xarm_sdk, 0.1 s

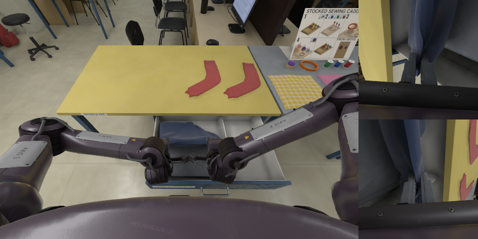R 407 -135 157, 78 -1 -62, 62 0 78, 7. L 406 64 155, 79 0 -61, -61 0 -79, 7. Base. Head 0 55. Camera 127 0 738, 57 0 -82, 0 -100 0
right.set_servo_cartesian([407.0, -134.9, 156.7, 128.3, 0.4, 89.7])
right.set_gripper_position(56)
left.set_servo_cartesian([406.1, 64.4, 155.2, -127.9, 0.0, -90.3])
left.set_gripper_position(56)
base.move(0.0, 0.0, 0.0)
head.move(0.0, 55.1)

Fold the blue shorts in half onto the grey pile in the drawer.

right.set_servo_cartesian([395.2, -135.2, 151.4, 130.9, 0.4, 89.7])
right.set_gripper_position(40)
left.set_servo_cartesian([394.5, 64.4, 150.7, -130.4, 0.0, -90.3])
left.set_gripper_position(3)
base.move(0.0, 0.1, 0.0)
